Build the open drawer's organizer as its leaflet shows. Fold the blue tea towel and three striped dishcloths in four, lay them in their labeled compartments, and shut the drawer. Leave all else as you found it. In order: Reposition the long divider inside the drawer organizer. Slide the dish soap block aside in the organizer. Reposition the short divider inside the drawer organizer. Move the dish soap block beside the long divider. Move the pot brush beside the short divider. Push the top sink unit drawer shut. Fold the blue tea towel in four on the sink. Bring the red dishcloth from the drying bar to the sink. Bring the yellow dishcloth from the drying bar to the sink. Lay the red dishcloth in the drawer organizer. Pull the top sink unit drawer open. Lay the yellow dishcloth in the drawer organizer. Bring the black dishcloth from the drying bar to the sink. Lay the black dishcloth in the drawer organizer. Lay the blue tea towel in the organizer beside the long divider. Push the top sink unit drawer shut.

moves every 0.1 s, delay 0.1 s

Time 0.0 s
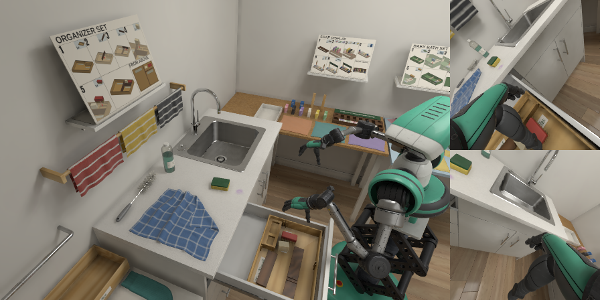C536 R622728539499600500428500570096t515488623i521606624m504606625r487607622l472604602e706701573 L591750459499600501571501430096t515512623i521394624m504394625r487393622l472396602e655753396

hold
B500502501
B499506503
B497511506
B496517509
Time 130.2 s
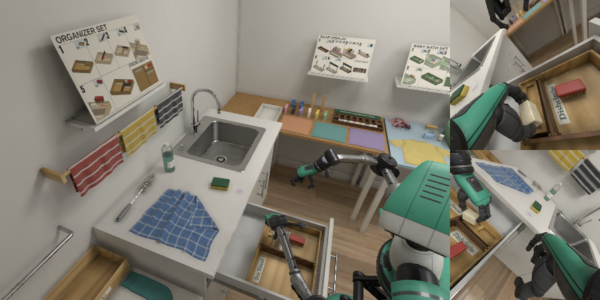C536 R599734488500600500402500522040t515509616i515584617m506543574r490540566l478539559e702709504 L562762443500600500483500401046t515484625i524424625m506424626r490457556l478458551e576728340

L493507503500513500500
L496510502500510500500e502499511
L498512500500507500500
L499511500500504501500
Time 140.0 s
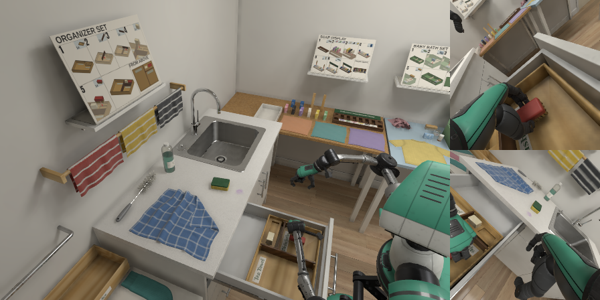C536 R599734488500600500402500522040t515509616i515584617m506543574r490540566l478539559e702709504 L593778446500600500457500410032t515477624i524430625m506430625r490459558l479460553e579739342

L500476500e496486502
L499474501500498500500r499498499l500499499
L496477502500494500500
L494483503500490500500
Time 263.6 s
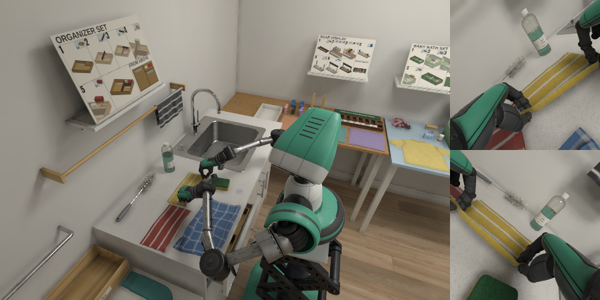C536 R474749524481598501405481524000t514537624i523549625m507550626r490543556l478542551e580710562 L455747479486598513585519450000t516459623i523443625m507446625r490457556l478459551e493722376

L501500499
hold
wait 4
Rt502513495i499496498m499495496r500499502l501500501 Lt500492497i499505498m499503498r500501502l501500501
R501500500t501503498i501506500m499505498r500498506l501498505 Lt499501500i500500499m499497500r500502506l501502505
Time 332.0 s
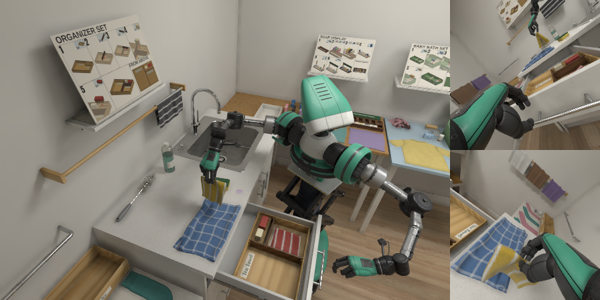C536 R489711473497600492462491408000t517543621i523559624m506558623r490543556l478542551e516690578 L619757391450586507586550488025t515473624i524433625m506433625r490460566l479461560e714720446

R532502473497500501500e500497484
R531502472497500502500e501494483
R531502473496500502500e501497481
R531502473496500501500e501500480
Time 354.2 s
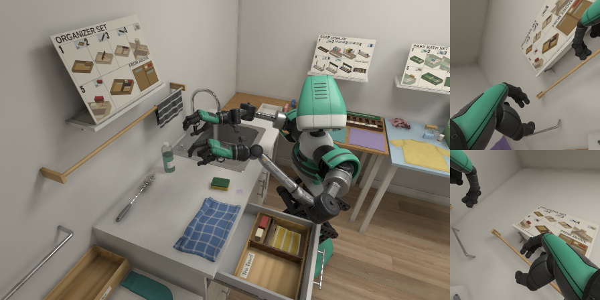C536 R461652500419555480449417478036t515521624i524572625m506572625r490540566l478540559e538679594 L469651452417555494556583495038t514480625i524427625m506426625r490460566l479461560e581688416

B506505416
B506505418
B506505421
B505505425
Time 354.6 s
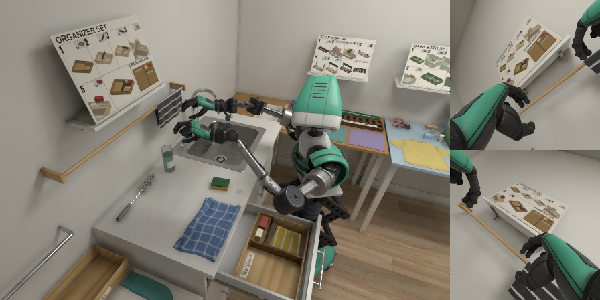C536 R456653535416555497446417489036t515521624i524572625m506572625r490540566l478540559e550679607 L454651486418555512553583483038t514480625i524427625m506426625r490460566l479461560e559689425

B505505430
B504505436
B504504443
B503503450
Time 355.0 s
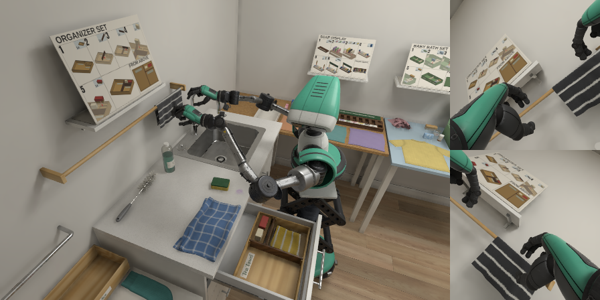C536 R460652568418555515445417501036t515521624i524572625m506572625r490540566l478540559e566679620 L447651521422555528549583473038t514480625i524427625m506426625r490460566l479461560e538688439

B503503459
B502502469
B502502478
B501501488
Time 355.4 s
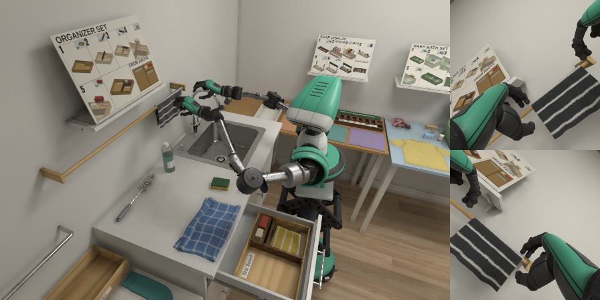C536 R465652588420555525445417508036t515521624i524572625m506572625r490540566l478540559e577679626 L447651543426555538545583467038t514480625i524427625m506426625r490460566l479461560e526688450

hold
hold
hold
hold
hold
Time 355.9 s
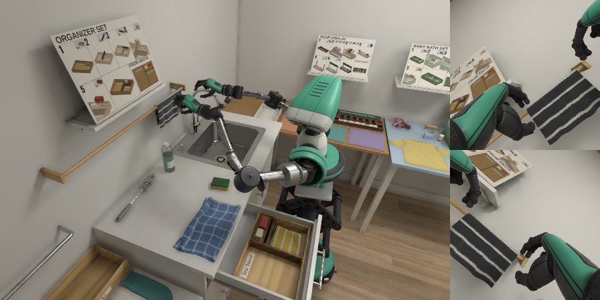C536 R466652591421555527445417509036t515521624i524572625m506572625r490540566l478540559e579679627 L447651546427555540544583466038t514480625i524427625m506426625r490460566l479461560e524689452

R496499501 L496499501
R492498502 L492499502
R485498503 L486498504
R479497504 L479498506
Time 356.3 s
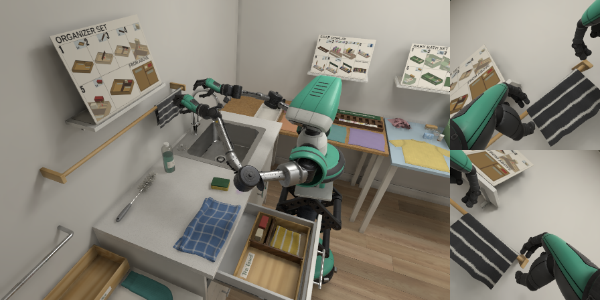C536 R464652592421555527445417509036t515521624i524572625m506572625r490540566l478540559e578679626 L444651547427555540544583466038t514480625i524427625m506426625r490460566l479461560e524688453

R473496506500499500500 L473497508500499500500
R469495507 L470498509
R468495507 L470497509500499501500
R470495506e490492475 L470498508500499501500
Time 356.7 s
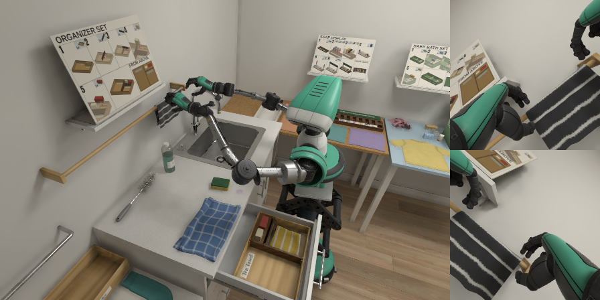C536 R452651595421556526444417508036t515521624i524572625m506572625r490540566l478540559e573678619 L433650551427556539545583466038t514480625i524427625m506426625r490460566l479461560e522686462

R474497506 L474500507
R477499506 L478501506
R482502505500499501500 L483503506
R486504505 L486505505
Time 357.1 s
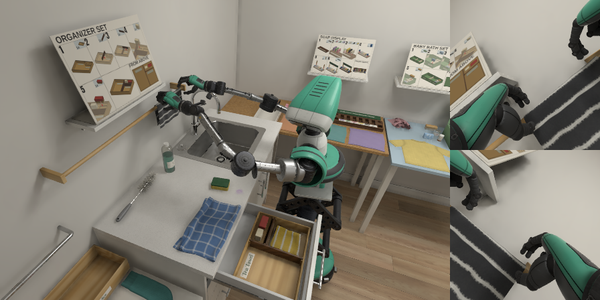C536 R440651597421556526444418508036t515521624i524572625m506572625r490540566l478540559e568676608 L422650554426555538545583466038t514480625i524427625m506426625r490460566l479461560e521683472

R489505505 L489507504
R491505503 L492506503
R494503502 L495504502
R497502501 L496502501
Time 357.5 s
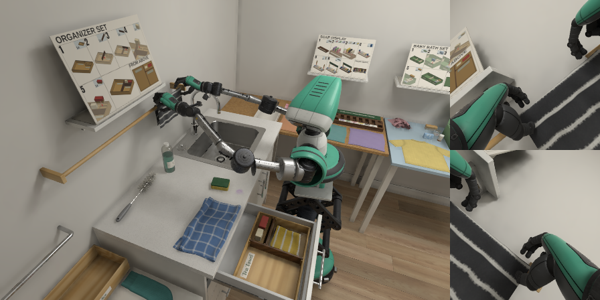C536 R436654599421556525444417508036t515521624i524572625m506572625r490540566l478540559e566676603 L418653556426555538545583466038t514480625i524427625m506426625r490460566l479461560e521683477

R499500501
hold
hold
hold
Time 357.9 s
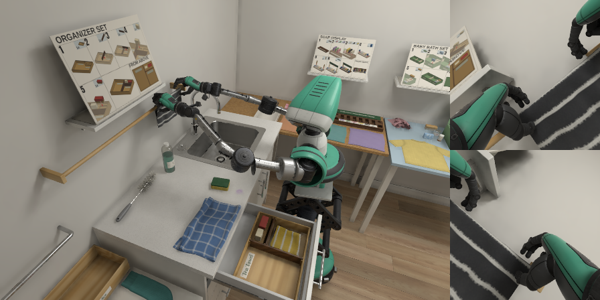C536 R435654600421556525444417508036t515521624i524572625m506572625r490540566l478540559e565676601 L417653556426555538545583467038t514480625i524427625m506426625r490460566l479461560e521683478

hold
hold
hold
L500500501
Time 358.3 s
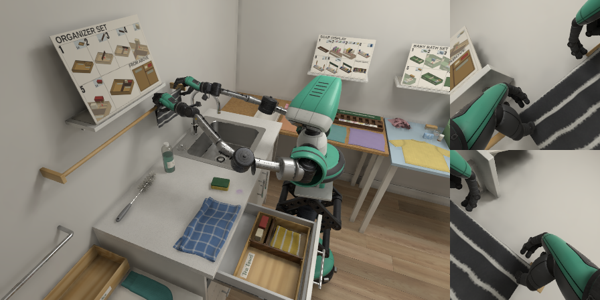C536 R435654600421556525444417508036t515521624i524572625m506572625r490540566l478540559e565676601 L417653556426555538545583467038t514480625i524427625m506426625r490460566l479461560e521683478

hold
hold
hold
hold
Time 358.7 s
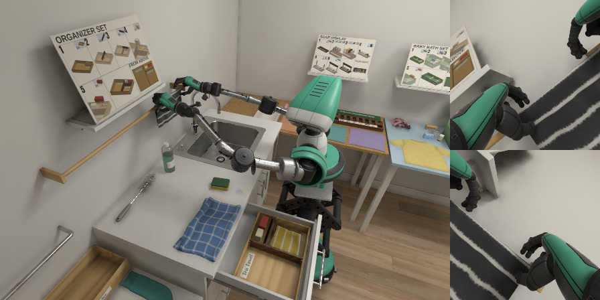C536 R435654600421556525444417508036t515521624i524572625m506572625r490540566l478540559e565676601 L417653556426555538545583467038t514480625i524427625m506426625r490460566l479461560e521683479

hold
hold
hold
Rt500502500i499497500m500498500 Lt501497500i500503500m500504500
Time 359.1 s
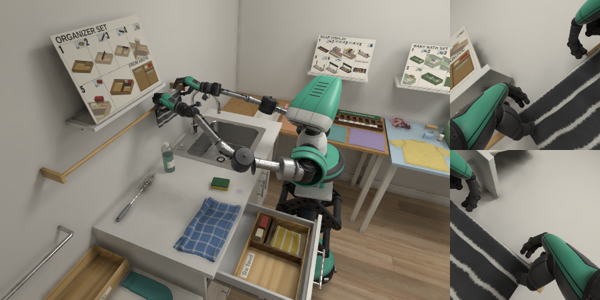C536 R435654600421556525444417508036t515521624i524572625m506572625r490540566l478540559e565676601 L417653556426555538545583467038t514480625i524427625m506426625r490460566l479461560e521683479

Rt501504500i499498500r500500499 Lt501495499m500502499
Rt500502500i500498500r500501500 Lt501490498i499504499m500504499r500500498l500499498
Rt500503500i500499500m500498500 Lt500498500i499501500m500501500r499500500l500499500
Rt500507499i500496500m500496499r500501498l500500498 Lt500497500i499502500m500503500r500500499l500500499
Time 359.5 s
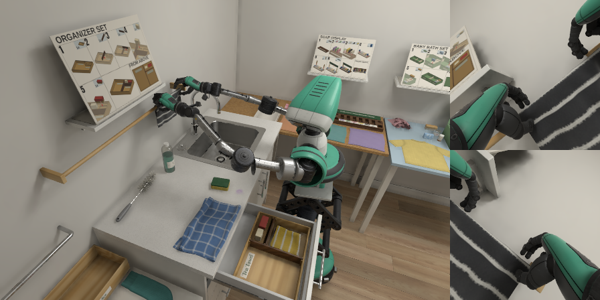C536 R435654600421556525444417508031t515524624i524570625m506570625r490540566l478540559e565676601 L417653556426555538545583467027t515473623i524431625m506430625r490460565l479461559e521683479

Rt500499500i500499500m500499500r500499500l500499500 Lt500501501i500502501m500503501r500500501l500501501
Rt500503500i500498500m500498500r500499500 Lt500498500i500501500m500501500
Rt500500501r500500501 Lt500500501i501501500m500501500
Rt500503500i500498500
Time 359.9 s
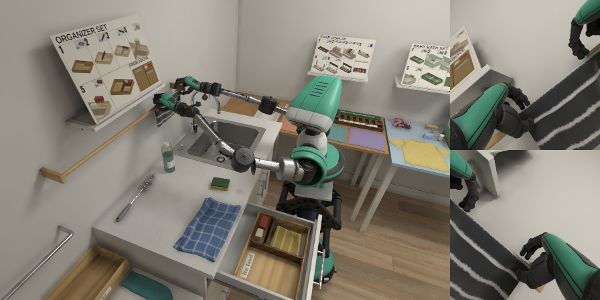C536 R435654600421556525444417508025t515527624i524567625m506567625r490540565l478539559e566676601 L417653556426555538545583467025t515472624i523432625m506432625r490460566l478461559e521683479

Rt500499500i500501500 Lt500501500i500501500
Rt500503500i500497500m500497500 Lt500497500i500503500m500503500
Rt500504500i500499500m500499500 Lt500495499i500502500m500501500
Rt500508498i500496499m500497499r500500498l501501499 Lt500491498i500503499m500503499r500500498l501499498
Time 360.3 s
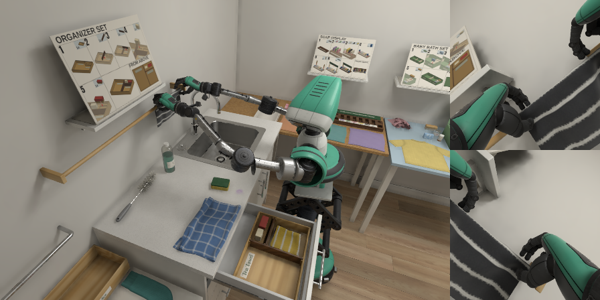C536 R435654600421556525444417508024t515527625i524566625m506565625r490540566l478539559e566676601 L417653556426555538545583467022t515472625i524434625m506434625r490460566l478461559e521683479

Rt500502499i500499500m500499500r500500501l501500500 Lt500499500i500501500m500501500r500499500l501500500
Rt500506499i500498500m500498500r499500500 Lt500495499i499503500m500502500r500500499
Rt500501500i500500501m500500501r500500501l500500501 Lt500491498i499505499m500503499r500500497l500500498
Rt500505499i500499500m500499500 Lt501489497i499506498m500505498l501500497
Rt500501500i500498500m500498500 Lt501488497i499506498r500500497
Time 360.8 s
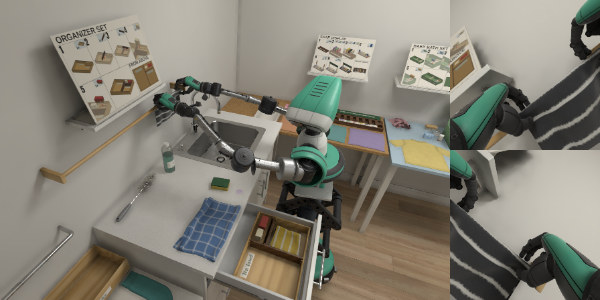C536 R435654599421556525444417508021t515528625i524564625m506563625r490540566l479539559e566676601 L417653556426555538545583467018t515469624i523436626m506437625r490460564l479461558e521683479

Ri500495500m500495500 Lr500500497l501499498
Ri500495500m500495500 Ll500500498
Ri500495500m500495500 Li500506499r500500497l500500498
Ri500494500m500495500 Lr500499497l500500498
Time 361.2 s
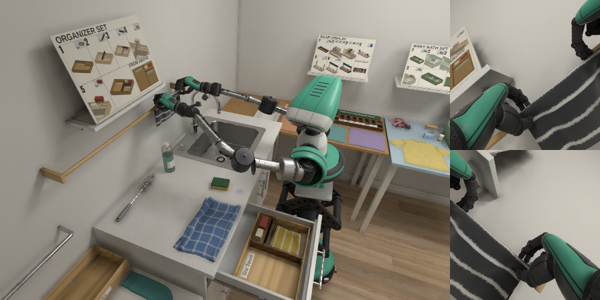C536 R435654599421556525445417508018t515527625i524560626m506559625r490540566l479539560e566676601 L417653556426555538545583467017t515469624i523436625m506438624r490460560l479460555e521683479

Ri500493500m500494500 Ll500499498
Ri500492499m500494499 Li499507498m500504499l500499498
Ri499497499m500492499 Lr499499498
Rt500507499i498493498m499496498 Ll500499499
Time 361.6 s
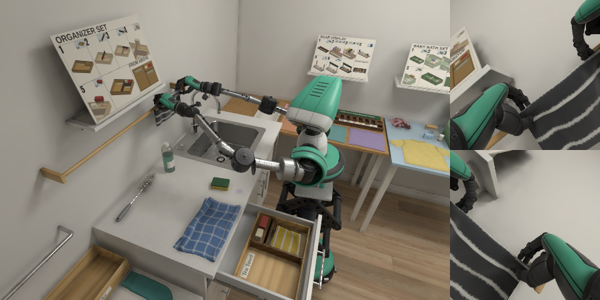C536 R435653599420555525445417508016t515526625i525557627m507556627r490540566l479539560e566676601 L417653556426555538545583467017t516469624i524436626m506438624r490459558l479460552e521683479

Rt500512497i498491497m499494496r500500499l500500499 Lr500499499
R499503500500500500500t501516496i498489496m499492495r500500497l501500497 Lr500498499l500499499
Rt501517496
Rr500500497l501500497
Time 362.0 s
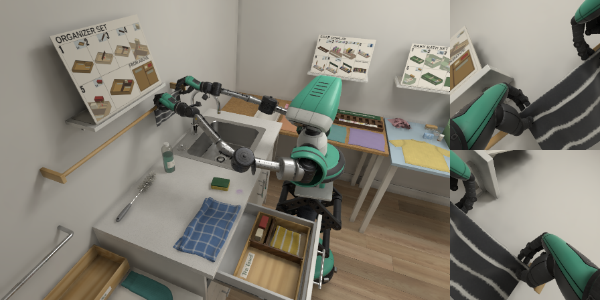C536 R435653599420555525445417508015t515526625i525557627m507556626r490540565l479539558e566676601 L417653556426555538544583467017t516469624i524436625m506438624r490458556l478459551e521683479

Rr500500497
Rl500500498
Rr500500497l500500498
Rl500501498
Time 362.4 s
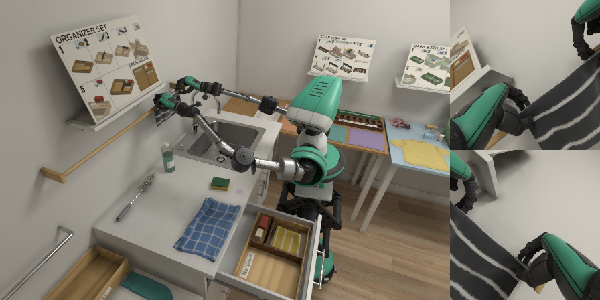C536 R435653599420555525445417508015t515526625i525556627m507555626r491540561l479539555e566676601 L417653556426555538544583467017t516469624i524436625m506438624r490457556l478458551e521683479

Rr499500497l500501498
Rl500501498
Rr500501498
Rl500501499
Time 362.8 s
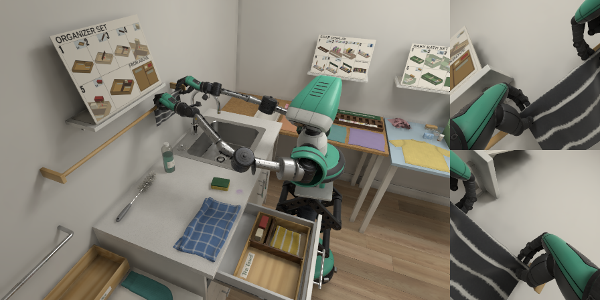C536 R435653599420555525445417508015t515526625i525556627m507555626r490540558l479540552e566676601 L417653556426555538544583467017t516469624i524436625m506438624r490457556l478458551e521683479

Rr500501499l500501499
Rr499501499l500501499
Rr499501499
Rr500502499
R499502500t501519495i497488496m499491496 Lt501486496i499508498m500505499
R500502500 L500499500t501485496
R501501500 L501499499t501485495
R501502500t501516496i497490497m499493497 L502498499t501484495i499508498m499506498
